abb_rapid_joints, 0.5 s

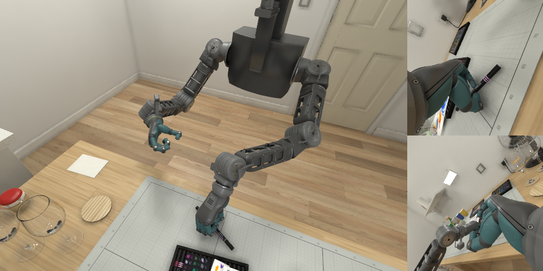R joints 34 17 -12 90 82 -51 37, 652 -75 172, -3 99 -10, 100 4 4, 26, tips 16 18 107, 17 75 108, 6 44 74, -10 40 66. L joints 65 12 -53 56 25 -66 9, 768 142 1, 13 33 -94, -94 34 -1, 8, tips 17 -25 106, 19 -53 107, 6 -43 74, -10 -40 66. Torso joints 159. Base. Camera 1024 237 653, -65 -36 -67, -51 86 3
T_ROB_R: MoveAbsJ [33.6,16.6,-12.2,89.5,81.5,-51.4,36.8], vmax, fine, tool0;
T_ROB_R: g_MoveTo 26.2;
T_ROB_R: Set_thumb [16.1,18.4,106.7];
T_ROB_R: Set_index [16.5,75.5,107.6];
T_ROB_R: Set_middle [6.0,43.7,74.4];
T_ROB_R: Set_ring [-9.8,40.2,66.2];
T_ROB_L: MoveAbsJ [64.6,12.0,-52.6,55.7,25.0,-65.8,9.3], vmax, fine, tool0;
T_ROB_L: g_MoveTo 8.2;
T_ROB_L: Set_thumb [17.3,-25.0,106.3];
T_ROB_L: Set_index [19.2,-53.0,107.3];
T_ROB_L: Set_middle [6.1,-43.5,74.2];
T_ROB_L: Set_ring [-9.9,-40.5,65.8];
Set_torso [158.9];
Set_base [0.0,0.0,0.0];

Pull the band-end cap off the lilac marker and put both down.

T_ROB_R: MoveAbsJ [33.3,16.7,-12.1,89.8,81.5,-51.4,37.0], vmax, fine, tool0;
T_ROB_R: g_MoveTo 26.1;
T_ROB_R: Set_thumb [16.0,18.6,106.8];
T_ROB_R: Set_index [16.2,75.6,108.3];
T_ROB_R: Set_middle [6.0,43.7,73.7];
T_ROB_R: Set_ring [-9.8,40.4,66.8];
T_ROB_L: MoveAbsJ [64.2,12.3,-52.7,56.4,24.9,-66.2,9.5], vmax, fine, tool0;
T_ROB_L: g_MoveTo 0.0;
T_ROB_L: Set_thumb [17.6,-37.8,102.6];
T_ROB_L: Set_index [20.9,-44.2,102.1];
T_ROB_L: Set_middle [6.1,-43.5,69.1];
T_ROB_L: Set_ring [-9.9,-40.6,60.8];
Set_base [0.0,0.1,0.0];
